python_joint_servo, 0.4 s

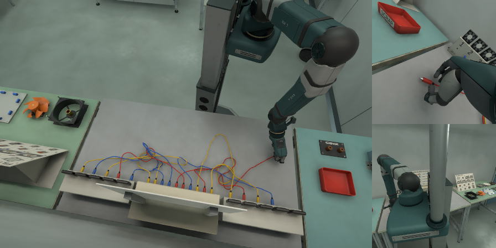R joints 52 69 117 -43 11, 352 -345 17, 10 6 -99, 48 -88 0, 14, tips 17 26 106, 17 67 108, 6 43 74. Torso joints 867. Base. Camera 68 -780 943, -19 40 -90, 92 39 -1
arm.servo_j([0.915, 1.200, 2.035, -0.745, 0.190])
arm.gripper.move(0.014)
arm.move_thumb(0.017, 0.026, 0.106)
arm.move_index(0.017, 0.067, 0.108)
arm.move_middle(0.006, 0.043, 0.074)
torso.move(0.867)
base.move(0.000, 0.000, 0.000)

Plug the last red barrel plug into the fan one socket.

arm.servo_j([0.902, 1.261, 1.970, -0.743, 0.184])
arm.gripper.move(0.013)
arm.move_thumb(0.017, 0.029, 0.106)
arm.move_index(0.017, 0.065, 0.108)
